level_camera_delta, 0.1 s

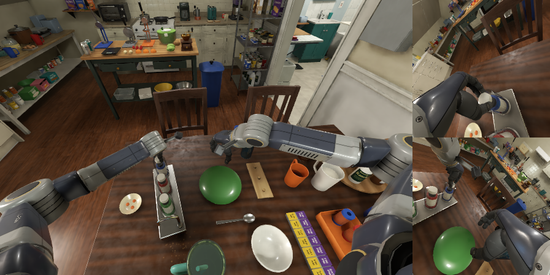R 57 488 388, 0 100 0, -56 0 83, 56, tips 16 11 125, 24 83 126, 6 82 126, -10 40 66, -22 39 59. L -224 593 453, -1 100 0, 56 0 -83, 22, tips 24 -26 124, 21 -65 125, 5 -63 124, -10 -43 56, -22 -42 51. Base. Camera 777, 0 71 70, 100 0 0

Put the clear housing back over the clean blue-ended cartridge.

R500500500t500500500i500501500m500500500r500500500l500500500 L503503498500555499485t495459481i499525490m500518491r500500500l500500500 B500500500
